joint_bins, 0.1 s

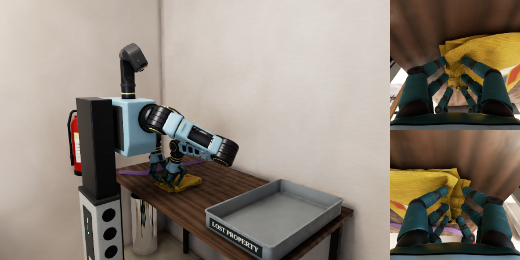R joints 56 44 -96 136 50 -70 -89, 255 -34 44, 1 30 -95, -100 -7 -4, 24, tips 19 -20 131, 19 20 131, -19 20 131, -19 -20 131. L joints 58 52 -98 139 -130 67 87, 255 67 43, 2 -30 -95, 100 -6 4, 24, tips 19 20 131, 19 -21 131, -19 -20 131, -19 20 131. Torso joints 739. Base. Camera -483 -1104 562, 63 75 -18, 77 -64 0

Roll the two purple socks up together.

129 127 131 128 137 125 131 56 128 128 128 128 128 128 128 128 128 128 128 128 129 128 131 128 137 131 130 55 128 128 128 128 128 128 128 128 128 128 128 128 128 128 128 128
